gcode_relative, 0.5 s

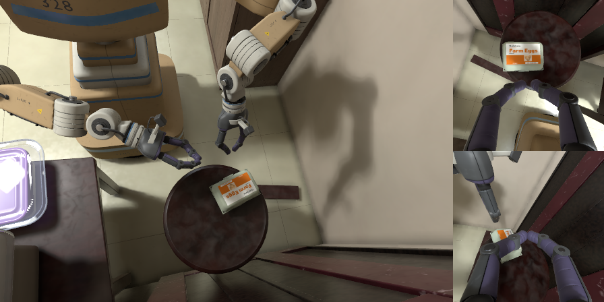R 535 223 731, 43 86 -26, 85 -29 45, 0, tips 0 -9 145, 0 4 146. L 496 341 667, 46 3 -89, 29 -95 12, 7, tips 0 12 146, 0 -11 146. Camera 730 158 1387, -30 22 -93, 19 97 16

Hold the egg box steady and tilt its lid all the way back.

T1 G91 G1 X0.6 Y-0.3 Z-45.0 A0.0 B0.0 C0.0 S0.4
T2 G91 G1 X-0.4 Y-0.3 Z-45.4 A0.0 B0.0 C0.0 S6.5
